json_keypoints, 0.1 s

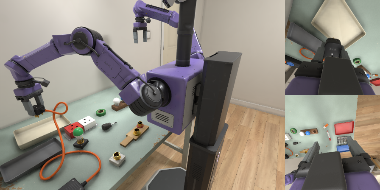R 519 -276 405, 0 0 -100, 0 -100 0, 94. L 556 467 159, -1 -1 -100, 47 -88 0, 47. Base. Camera -228 617 511, 58 -69 -43, -78 -63 -3
{"right": {"points": [518.7, -275.6, 524.6, 518.8, -218.7, 404.5, 518.8, -332.7, 404.6]}, "left": {"points": [557.8, 468.0, 279.4, 572.2, 437.4, 159.5, 540.7, 496.6, 159.3]}, "base": [0.0, 0.0, 0.000]}

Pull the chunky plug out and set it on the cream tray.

{"right": {"points": [518.7, -276.0, 524.6, 518.7, -219.0, 404.5, 518.7, -333.0, 404.6]}, "left": {"points": [592.3, 465.9, 229.4, 607.0, 440.5, 109.5, 577.2, 489.7, 109.3]}}
